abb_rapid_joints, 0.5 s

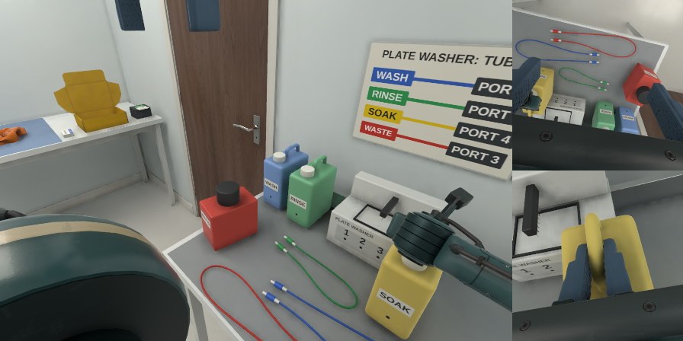R joints 79 0 -91 75 25 -76 -95, 616 83 225, 81 1 -58, 2 -100 0, 14. L joints 23 147 22 98 -21 115 -155, 209 287 616, 0 0 -100, 0 100 0, 110. Torso joints 504. Base. Head 45 30. Camera 96 64 607, 61 61 -50, 71 -71 0
T_ROB_R: MoveAbsJ [79.3,-0.4,-91.5,75.3,25.4,-75.6,-95.4], vmax, fine, tool0;
T_ROB_R: g_MoveTo 14.0;
T_ROB_L: MoveAbsJ [22.7,146.8,21.7,98.3,-21.0,115.3,-154.7], vmax, fine, tool0;
T_ROB_L: g_MoveTo 110.0;
Set_torso [504.1];
Set_base [0.0,0.0,0.0];
Set_head [44.9,29.9];

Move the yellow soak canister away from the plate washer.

T_ROB_R: MoveAbsJ [80.3,0.0,-90.4,77.3,26.0,-77.4,-95.6], vmax, fine, tool0;
T_ROB_R: g_MoveTo 0.8;
T_ROB_L: MoveAbsJ [23.4,146.6,21.7,98.9,-20.8,115.2,-154.4], vmax, fine, tool0;
Set_torso [505.3];
Set_base [0.0,-0.1,0.0];
